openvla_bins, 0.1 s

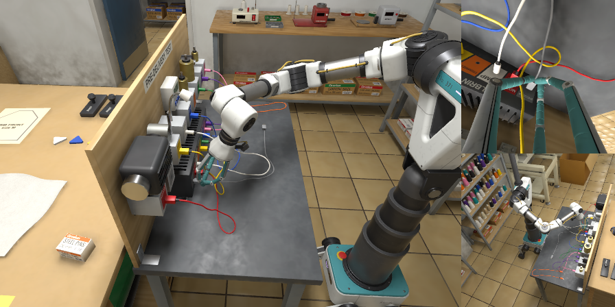R -90 97 950, -40 68 61, -6 64 -76, 3, tips 0 -15 199, 0 -3 199, 1 6 199. Base. Camera 740, 1 -77 -64

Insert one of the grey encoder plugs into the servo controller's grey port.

127 128 128 128 128 128 6 128 126 129 130 129 129 126 129 129 128 128 128
